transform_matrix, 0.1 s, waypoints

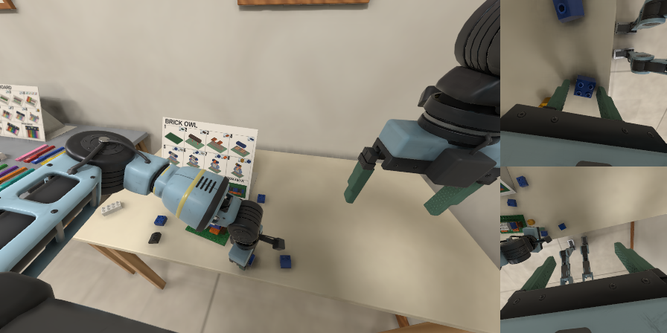R 397 -171 359, 0 0 -100, 0 -100 0, 110. L 398 65 18, 0 0 -100, -96 28 0, 50. Base. Camera 193 16 569, 74 15 -65, 19 -98 0
right matrix: 1.000 0.001 -0.001 0.397 0.001 -1.000 0.000 -0.171 -0.001 0.000 -1.000 0.359; gripper: 0.110
left matrix: -0.278 -0.961 0.004 0.398 -0.961 0.278 -0.001 0.065 0.000 -0.005 -1.000 0.018; gripper: 0.050
base: 0.000 0.000 0.000

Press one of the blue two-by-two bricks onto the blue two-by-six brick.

right matrix: 1.000 0.000 0.000 0.397 0.000 -1.000 0.000 -0.171 0.000 0.000 -1.000 0.358
left matrix: -0.278 -0.961 0.006 0.398 -0.961 0.278 -0.002 0.065 0.000 -0.006 -1.000 0.017; gripper: 0.021
base: 0.000 0.000 0.001
